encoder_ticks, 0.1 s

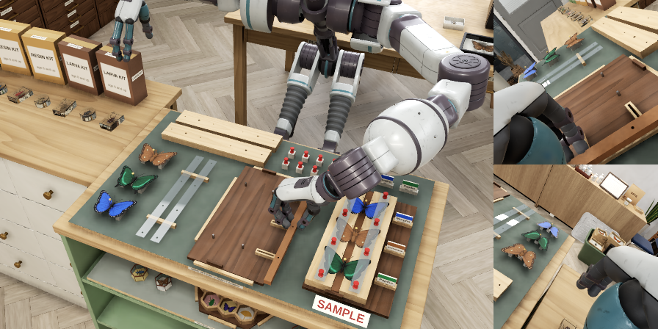R joints 35 86 37 130 87 -90 38, 540 -428 234, 0 0 -100, 100 0 0, 119, tips 21 -14 152, 30 130 154, 6 130 155. L joints 135 38 -101 65 134 -73 -70, 883 187 68, 0 -3 -100, 2 100 -3, 11, tips 21 -41 153, 34 -73 154, 9 -73 154. Torso joints 274. Base. Camera 1681 393 988, -69 -28 -67, -38 93 0
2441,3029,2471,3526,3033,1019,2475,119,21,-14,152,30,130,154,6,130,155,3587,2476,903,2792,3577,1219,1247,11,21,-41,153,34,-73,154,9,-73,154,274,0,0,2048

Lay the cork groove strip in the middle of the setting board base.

2441,3027,2470,3527,3032,1018,2475,119,21,-14,152,30,130,154,6,130,155,3595,2453,900,2826,3571,1253,1294,0,23,-59,147,32,-65,152,8,-65,151,275,0,0,2048
